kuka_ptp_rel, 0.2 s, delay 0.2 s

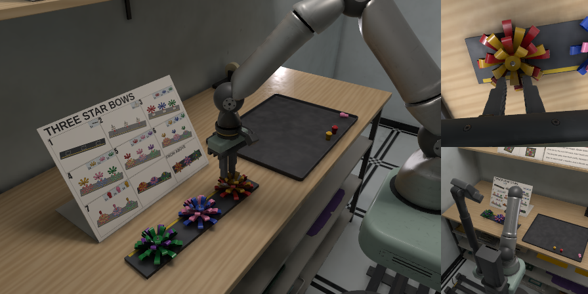R joints -7 36 20 106 -18 42 45, 505 197 865, 0 0 -100, 14 99 0, 21. Torso joints 494. Camera 50 863 1455, 49 -68 -53, -81 -59 0

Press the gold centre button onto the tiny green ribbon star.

PTP_REL {A1 2.17, A2 -2.66, A3 0.68, A4 1.42, A5 1.06, A6 1.16, A7 -2.09}
GRIP(36.4)
